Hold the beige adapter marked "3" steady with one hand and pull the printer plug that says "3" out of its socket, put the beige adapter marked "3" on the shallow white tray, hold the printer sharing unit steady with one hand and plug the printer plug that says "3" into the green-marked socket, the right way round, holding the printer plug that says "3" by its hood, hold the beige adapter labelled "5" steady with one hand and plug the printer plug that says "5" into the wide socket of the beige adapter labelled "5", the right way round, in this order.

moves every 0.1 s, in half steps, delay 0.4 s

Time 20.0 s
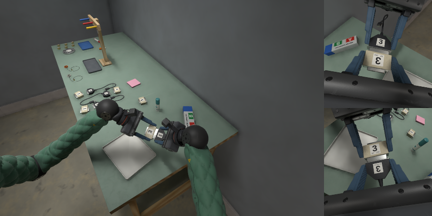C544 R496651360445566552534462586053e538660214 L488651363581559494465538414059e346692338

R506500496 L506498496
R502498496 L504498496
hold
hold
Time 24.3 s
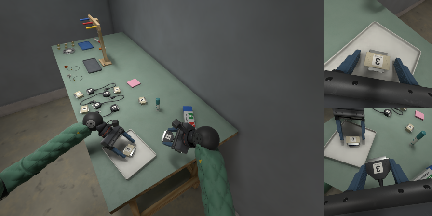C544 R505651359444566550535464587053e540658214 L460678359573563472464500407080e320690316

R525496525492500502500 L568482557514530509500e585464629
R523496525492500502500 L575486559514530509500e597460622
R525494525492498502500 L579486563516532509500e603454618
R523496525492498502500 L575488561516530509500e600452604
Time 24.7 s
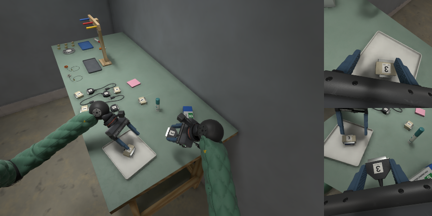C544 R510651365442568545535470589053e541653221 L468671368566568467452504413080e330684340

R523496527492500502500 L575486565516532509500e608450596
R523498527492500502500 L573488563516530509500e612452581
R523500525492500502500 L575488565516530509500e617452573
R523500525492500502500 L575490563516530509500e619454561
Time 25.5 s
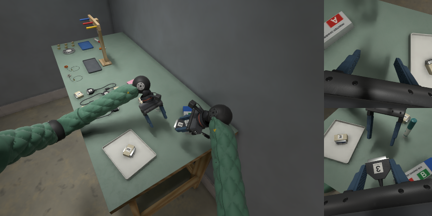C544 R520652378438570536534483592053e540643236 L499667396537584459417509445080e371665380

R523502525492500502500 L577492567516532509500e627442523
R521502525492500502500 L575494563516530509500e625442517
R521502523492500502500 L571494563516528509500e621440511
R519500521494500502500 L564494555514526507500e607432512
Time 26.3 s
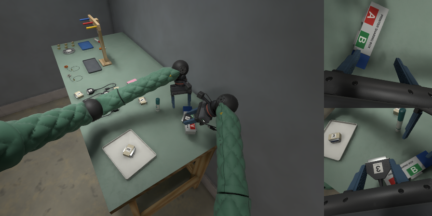C544 R529655389435572526533496594053e536631251 L529666423508594467401503486080e411645392

hold
R500496496 L500496496502500500500
hold
hold
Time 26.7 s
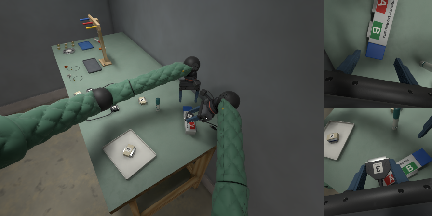C544 R533656393434572523533500594053e533626257 L538666433500596473400500500080e423630396

hold
L500506496
L500518496
L500536494
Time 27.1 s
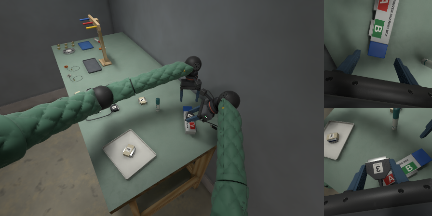C544 R533656393434572523533500594053e533626257 L539666433500597474400500501080e423629396

L500546492
L500550490
L498548492
L498536492
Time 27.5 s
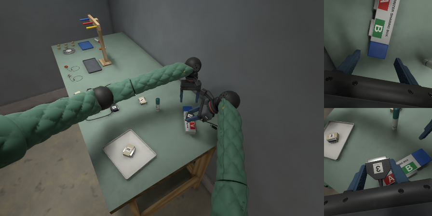C544 R533656393434572523533500594053e533626257 L539668433500597474400500501080e423630396

L498524494
L500514494
L500512496
L500508496
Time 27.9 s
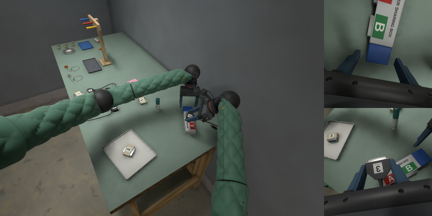C544 R533656393434572523533500594053e534626257 L539680432500597474400500501080e422634394

L498504496
hold
hold
hold
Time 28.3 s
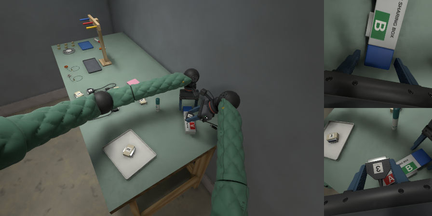C544 R533656393434572523533500594053e533626257 L539684431500597474400500501080e423635393

hold
L500496498500500500460
L500496498500500500460
L500496496500500500460
L498496496500500500460
L498496496500500500460
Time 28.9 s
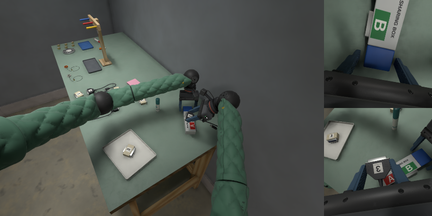C544 R533656393434572523533500594053e533626257 L539685431500597474400500501080e422636393

L498496498500500500490
L498496498500500500490
L496496494500502500490
L492496490
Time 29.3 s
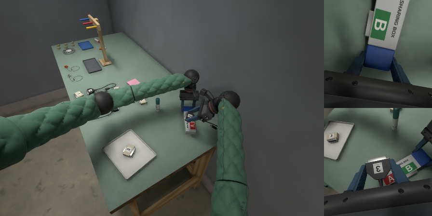C544 R533656393434572523533500594053e533626257 L539685431500597474400500501056e422636393

L487496487500506500500e514510489
L483496483500508500500
L477496477500512500500
R500496496 L473496473500514500500
R498502496 L469496471500514500500
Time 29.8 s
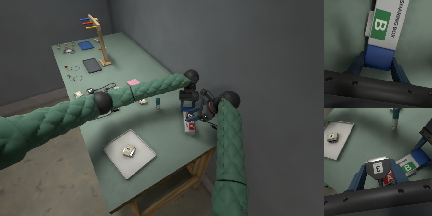C544 R533656393434572523533500594053e533626257 L538685430499597474400500502056e422636393

R498510496 L469496469500514500500
R498518498 L469496471500516500500
R498526498 L469496471500516500500
R496536496 L469496471500516500500
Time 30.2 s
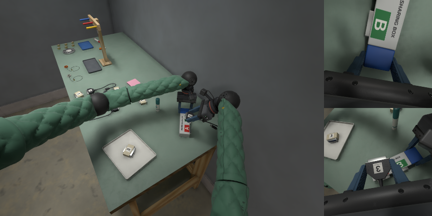C544 R533656393434572523533500594053e533626257 L532685425497597474401500512056e415638394

R496542496 L469496471500516500500
R496544496498500500500 L471496473500514500500
R496544496 L477496477500510500500
R496544498 L483496483500508500500
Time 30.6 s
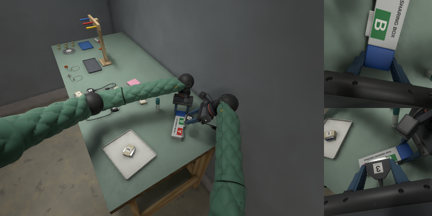C544 R532662393434572523533500594053e532629257 L526685419494597475403500524056e408639395

R496544498 L487496487500506500500
R494538498 L492496490
R494530496
R492522496
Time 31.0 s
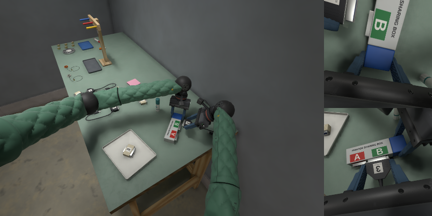C544 R532671393434572522533501594053e530630258 L522685415492597476405500531056e404639396

R492516498
R492508498
R494504498
R496500498
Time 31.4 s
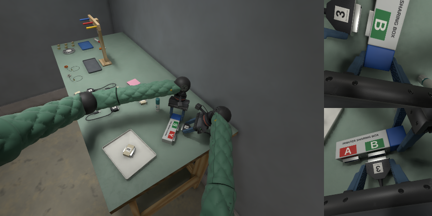C544 R531680393434572522533501594053e528633259 L520685414491597476406500533056e402639397

hold
R498496496
hold
hold
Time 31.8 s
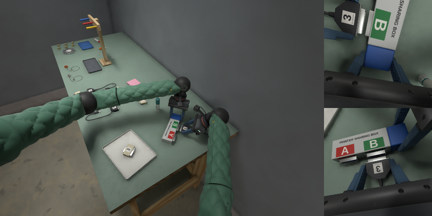C544 R530683394434572523533501594053e527634260 L520685414491597476406500533056e402639397

R496496496498500498500
R492498496498500496500
R492496498
R494496498
R494496498
R492498498 L500496496498498498500
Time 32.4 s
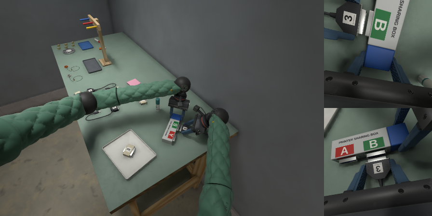C544 R529683394435573522533501594053e526634260 L520685414491597476406500533056e402639397

R490496498 L502496496
R488498501 L504496496498496498500
R486498501500500502500 L508496494498492498500
R484498501 L508496494498490496500e520514489
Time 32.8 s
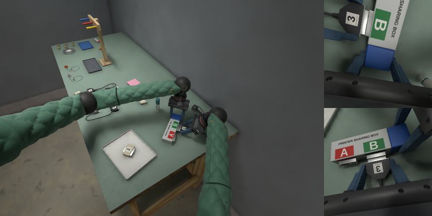C544 R528683394435573522533501594053e526634260 L520685414491597476406500533056e402639397

R480500503 L510496494498490496500e519516487
R478500503 L512496492498490496500
R476500503 L512496492498488494500
R474500505 L514496491
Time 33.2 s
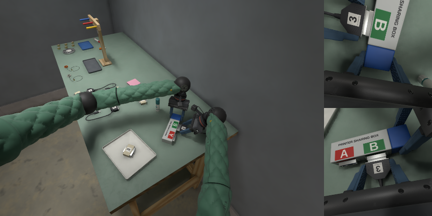C544 R528683395436573522533501594053e526634260 L520685414492597476405500532056e402640396

hold
R476500505502500504500
R478500505502500504500
hold
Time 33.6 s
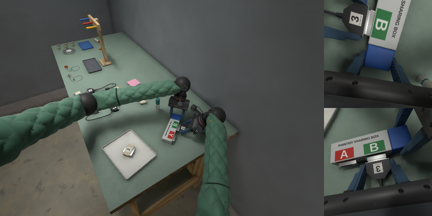C544 R527683395436573522534501594053e526634260 L520685414492597476405500531056e402640396

R484498503 L508496492498492496500
R488498501500500500500 L506496492498496496500
R492498500 L502496494498500498500
R498496498 L498496494498504500500
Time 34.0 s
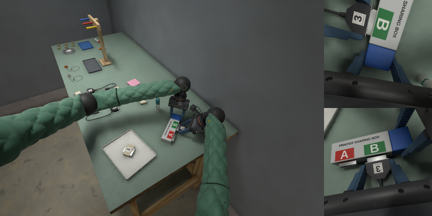C544 R526683395435573522533501594053e525635260 L521685414492597476405500531057e402640396

R500496498500500500500 L496496496500504500500
R502494496500500498500 L494496496500504500500
R502494496 L494496498500504500500
hold
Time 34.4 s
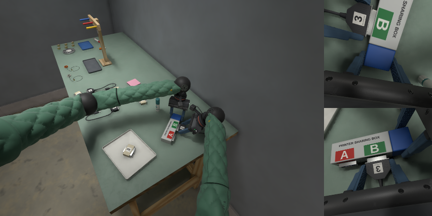C544 R526683395435573522533501594053e525635260 L521685414491597475405500532057e402640396

hold
R504496496500502498521 L496496498500502500518
hold
hold
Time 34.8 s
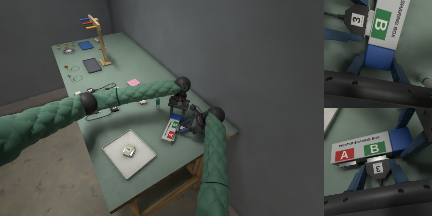C544 R526683395435573521532501595053e525634260 L520685414491596475406500534056e402640396

hold
R498494496500500500500 L498494498
R496492496 L500486498
R494488496 L502476498500498500500e516484505
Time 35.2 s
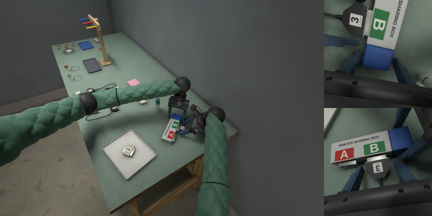C544 R527683395436574521533501594074e526634260 L520685414491596475406500535074e402640396

R496484496 L502462498e515468513
R500478494 L498452502500496500500e513466515
R504472494 L494444504498492498500e505458520
R504468494 L488442507498488498500e497460518
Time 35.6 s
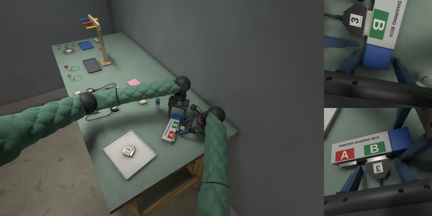C544 R526682395436574521533501594074e526634260 L520683414491596475406500535074e402639396

R504462496e487478527 L484442511498482498500
R504462496 L480452511498474496500
R502466496 L475460513496468496500
R500468496500502500500 L469466515496464496500
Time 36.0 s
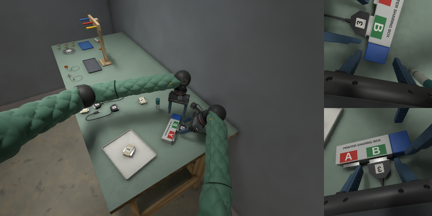C544 R527678394436574521533501594074e528633259 L519672416493596474404501529074e399629402

R494470498502504500500 L469470513496464496500
R490474498502508502500 L469470515496464496500
R484480499502510502500 L471470515496464496500
R482484501502512500500 L469470517496462496500
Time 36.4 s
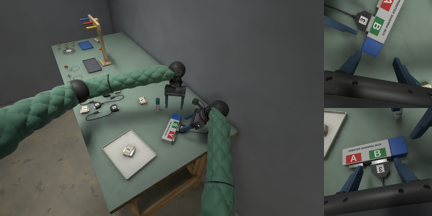C544 R527671394436574522534501594074e529632259 L514664419501596471400504508074e391626404

R482486503502512500500 L469470517496462496500
R480488503500514502500 L469470517496464496500
R478488503502514502500 L471470517496464496500
R478486503502514500500 L469472517496462496500
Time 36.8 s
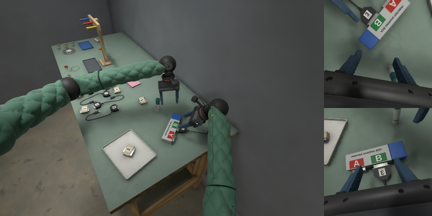C544 R525667395437573527540500592074e530634255 L508659423512595470402506481074e380624405

R480486503502514500500 L471470517496462494500
R480486501502514500500 L469472515496464494500
R480488501502514502500 L469474519496464496500
R478486503502514502500 L469480517496464496500
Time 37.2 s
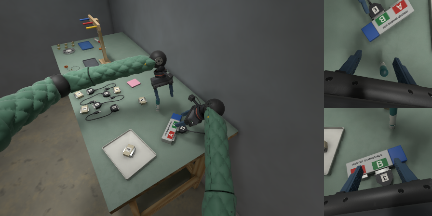C544 R521666396440573533548500588074e531637253 L503654426521594472410508458074e372621406

R480486503502514502500 L469488519496462496500e466504493
R478486503502514500500 L467496519496462496500e466506491
R480486501502514500500 L469508517496464496500
R480486501502514500500 L467512519498464496500
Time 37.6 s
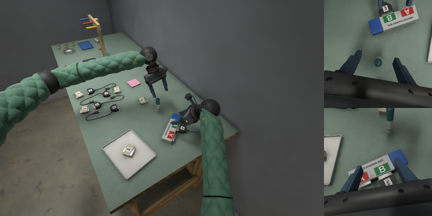C544 R517663397443572540558499582074e531641249 L495649431532592477426509433074e358615406

R480488501502514502500 L467518519496462496500
R480488503502514502500 L467518519496462496500
R480486503502514500500 L467520519496464496500
R480486503502512500500 L467520519498464496500
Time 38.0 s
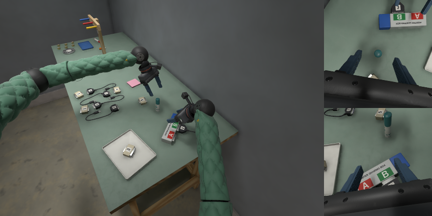C544 R512661398448571547566499575074e531643247 L489651435540590484447508415074e347611404

R480486503502512500500 L467522519498464496500
R480486503502514500500 L467520519496464494500
R480486501502514502500 L465520520496462494500
R480488501502514502500 L465518520496462496500
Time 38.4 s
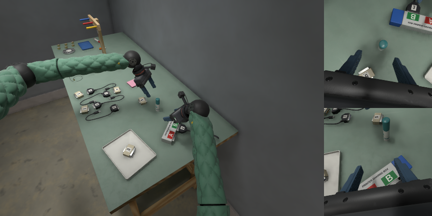C544 R508659399453571553573498568074e531646245 L482656440546589493473507404074e337603403

R480488501502514500500 L465520520498464496500
R480486503502514500500 L465520521498464496500
R480486503502514500500 L465520520496464496500
R482488501502512500500 L467518517496466496500
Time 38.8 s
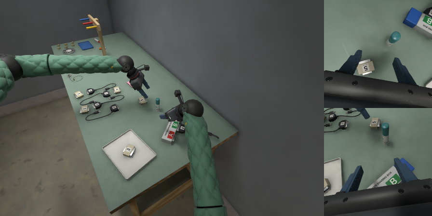C544 R505657400457570557579498562074e531647244 L476660444549587502496504400074e331595402

R484488501502510500500e485508513 L471516515498470498500
R488490501502508500500 L477510513498476498500
R490492498500506500500 L482506507498484498500
R494494498500504500500 L488502505500488498500
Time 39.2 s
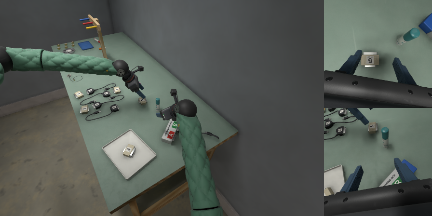C544 R500655401464569563585497552074e530649244 L468666449549586514525501403074e326582401

L494498500
hold
hold
L498496496
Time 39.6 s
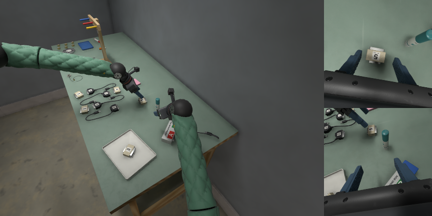C544 R499654401467569565587497548074e529650244 L465668451548585519538499408074e325578401

hold
hold
hold
L498494496
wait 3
L500506498
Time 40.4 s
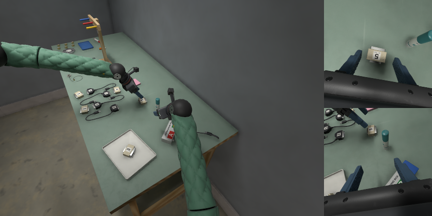C544 R499654402467569565588497548074e529650244 L465668451548585519539499408074e325578401

L502520498
R498496498 L506538500
L510550502502500502500
L510548502
L508542500
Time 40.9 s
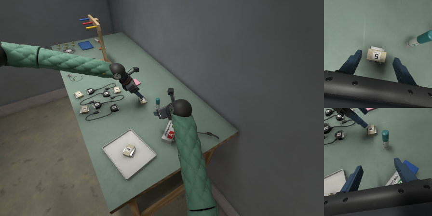C544 R499654401467569565588497548074e529650244 L465669451548585520539499408074e325578401

L504528500
L502518498
L502508498
L500504498
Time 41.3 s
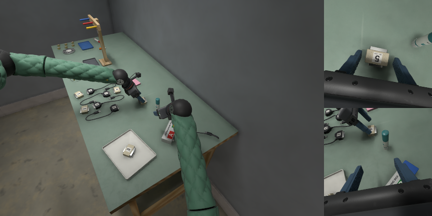C544 R498654402467569565588497548074e529650244 L467680452547586520539500408074e327593401

hold
L498496498
hold
hold
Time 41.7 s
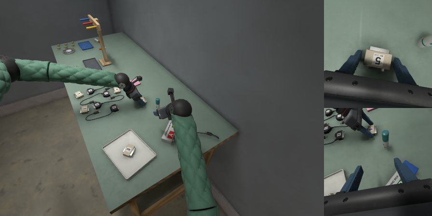C544 R499654401467569565588497548074e529650244 L468685452547586520539500408074e328597401

L498496498500500500460
L498496498500500500460
L498496498502500500460
L498496498502500500490
L498494498500500500490
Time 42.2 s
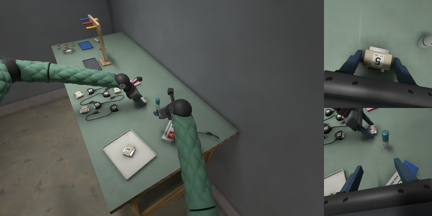C544 R498654402467569565588497548074e529650244 L468685452547586520539500408074e328597401

L498486498500500500490
L498476496
L498466492500496498500
L499460484500492498500
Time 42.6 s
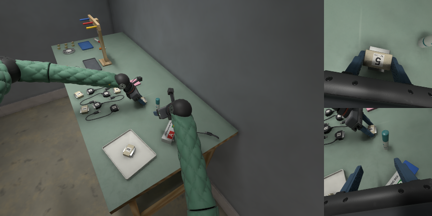C544 R498654402467569565588497548074e529650244 L468685452547586520538500408059e328597401

L499458474500488500500
L498460464500482500500
L498470450500474500500
L498480442500468500500
